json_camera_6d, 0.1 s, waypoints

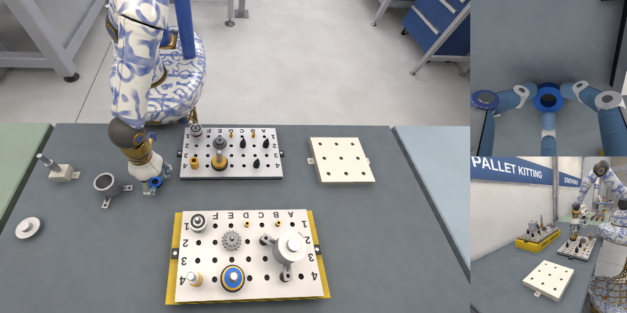R -250 77 702, -6 52 85, 85 48 -23, 32, tips 0 -24 146, 20 12 146, -22 13 146. Base. Camera 1525, 5 -53 -85
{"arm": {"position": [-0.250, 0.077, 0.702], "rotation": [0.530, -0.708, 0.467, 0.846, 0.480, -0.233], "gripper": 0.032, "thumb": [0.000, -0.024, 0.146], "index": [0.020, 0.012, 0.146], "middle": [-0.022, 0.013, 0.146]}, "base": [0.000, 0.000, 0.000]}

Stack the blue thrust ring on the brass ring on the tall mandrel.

{"arm": {"position": [-0.250, 0.073, 0.696], "rotation": [0.537, -0.703, 0.465, 0.841, 0.485, -0.238], "gripper": 0.018, "thumb": [0.000, -0.007, 0.138], "index": [-0.001, 0.000, 0.134], "middle": [-0.001, 0.001, 0.135]}, "base": [0.000, -0.001, 0.000]}
